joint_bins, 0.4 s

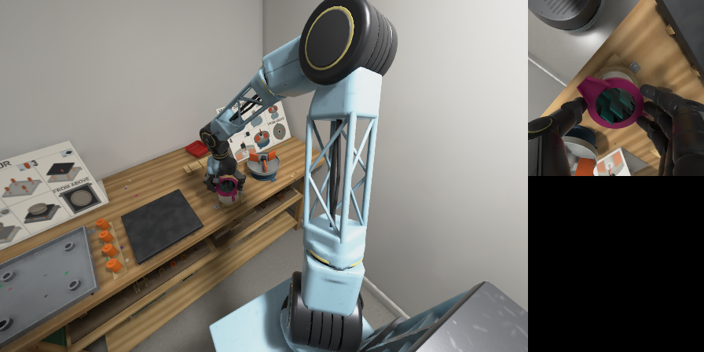R joints 38 27 49 119 146 -43 159, 632 14 107, 9 -3 -100, 61 79 3, 93, tips 0 -59 176, 30 47 178, 0 57 178, -30 50 178. Torso joints 452. Base. Camera 13 164 757, 63 -34 -70, -48 -88 0

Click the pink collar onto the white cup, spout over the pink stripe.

132 136 131 122 136 120 119 130 128 128 128 128 128 128 128 128 128 128 128 128 128 128 128 128
